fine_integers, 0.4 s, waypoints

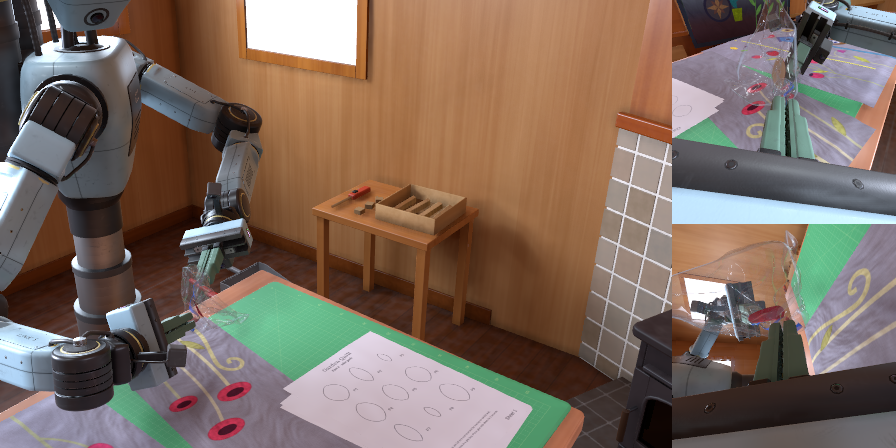R 210 -468 95, 51 83 -21, 26 -39 -88, 2. L 239 -360 113, -17 -97 -15, -94 21 -26, 2. Camera 311 -1371 661, 13 90 -42, 99 -13 1
21022,-46815,9502,-18410,1038,-7086,187,23932,-35984,11251,10028,-15906,12001,167

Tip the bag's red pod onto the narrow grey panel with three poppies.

20880,-46970,9403,-18869,-258,-8059,0,24304,-35628,11124,9812,-15808,12248,203
